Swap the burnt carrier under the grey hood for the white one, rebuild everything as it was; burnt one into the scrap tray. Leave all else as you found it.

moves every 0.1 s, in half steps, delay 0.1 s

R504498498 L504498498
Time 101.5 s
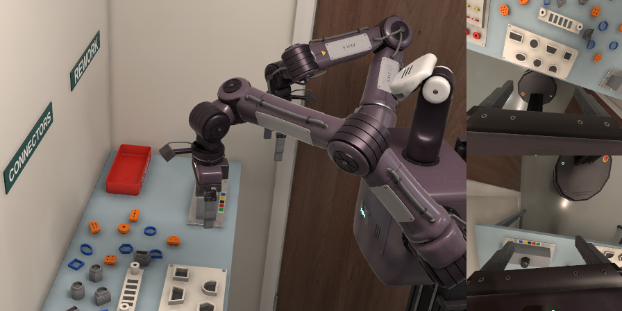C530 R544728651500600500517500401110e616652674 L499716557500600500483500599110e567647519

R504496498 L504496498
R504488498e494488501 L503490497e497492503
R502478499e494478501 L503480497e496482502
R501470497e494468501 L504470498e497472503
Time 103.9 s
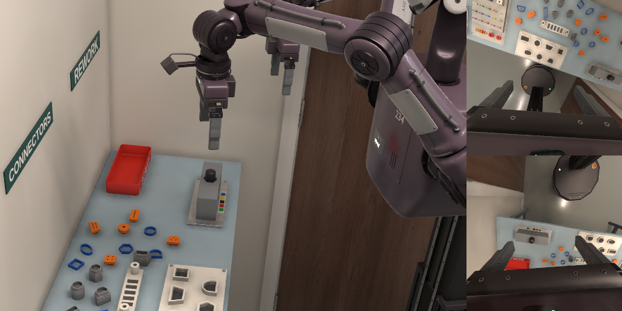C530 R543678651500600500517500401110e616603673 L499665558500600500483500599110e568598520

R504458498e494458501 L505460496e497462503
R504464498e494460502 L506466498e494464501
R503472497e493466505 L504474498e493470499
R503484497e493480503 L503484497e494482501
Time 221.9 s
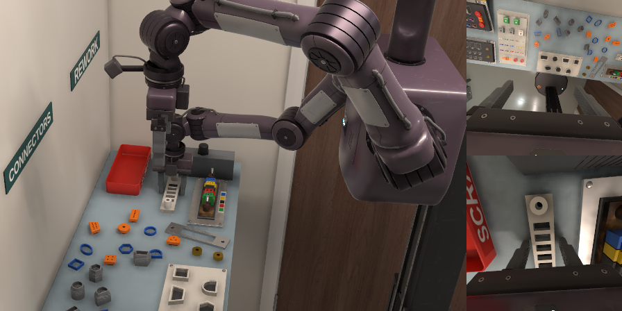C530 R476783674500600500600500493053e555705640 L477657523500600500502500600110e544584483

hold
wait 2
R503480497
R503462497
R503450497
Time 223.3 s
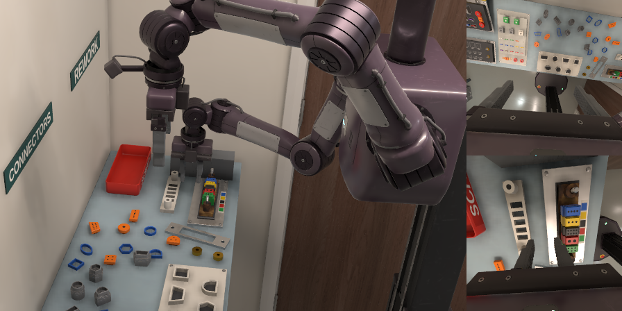C530 R492765663499600500600501493035e569715622 L477657523500600500502500600110e544584483

R550512465499502498500
R527510482
hold
hold
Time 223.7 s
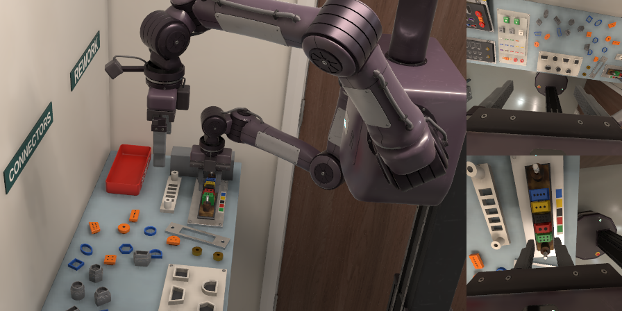C530 R503767656500600500600500492035e579717613 L478657522500600500502500600110e544584483

hold
hold
hold
hold
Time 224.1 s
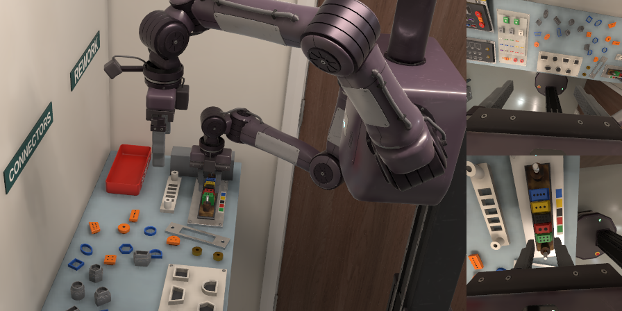C530 R503767656500600500600500492035e579717613 L477657523500600500502500600110e544584483

hold
R500500500
hold
hold
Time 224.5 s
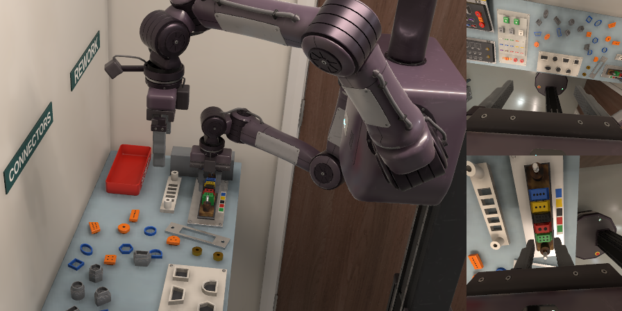C530 R503767656500600500600500492035e579717613 L477657523500600500502500600110e544584483

hold
R503510501
R503520503
R503520501
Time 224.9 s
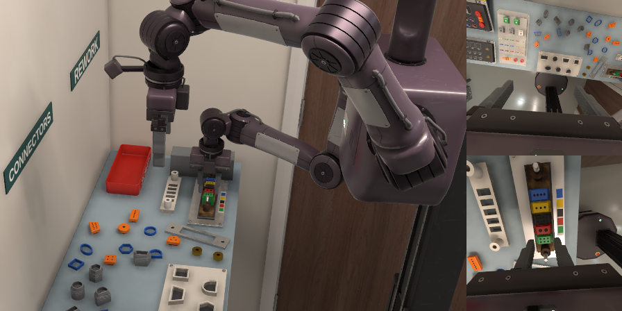C530 R503769656500600500600500491035e579717614 L477657523500600500502500600110e544584483

R502512499
R502506499
hold
hold
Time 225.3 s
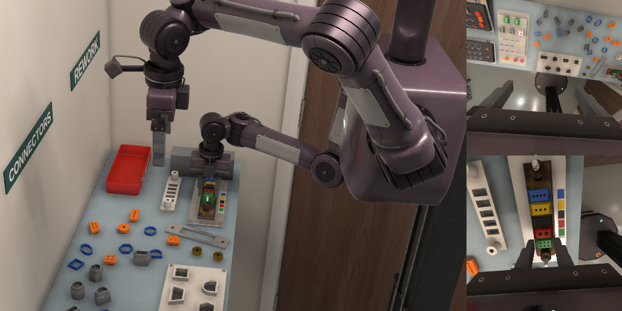C530 R503772656500600500600500492035e580717616 L477657523500600500502500600110e544584483

R502498499500500500465
hold
hold
hold
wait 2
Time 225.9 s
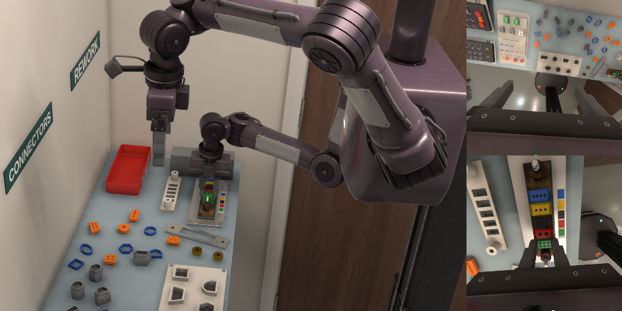C530 R503772656500600500600500492025e580717616 L477657523500600500502500600110e544584483

hold
hold
R502480499
R502462499
R501448497
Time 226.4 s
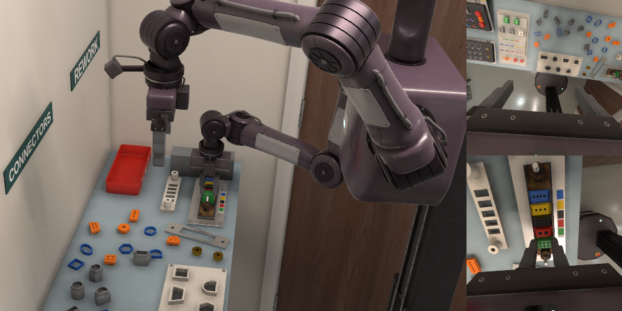C530 R503769656500600500600500491025e579717615 L477657523500600500502500600110e544584483

R499442498
R484456503
R464474507500498500500
R441490514
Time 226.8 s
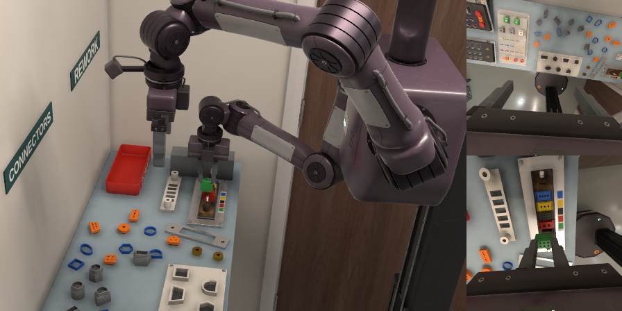C530 R498758657500600500600500492025e572716612 L478657522500600500502500600110e544584483

R425500517
R421508519
R425514517501498502500
R442518512 L506498498
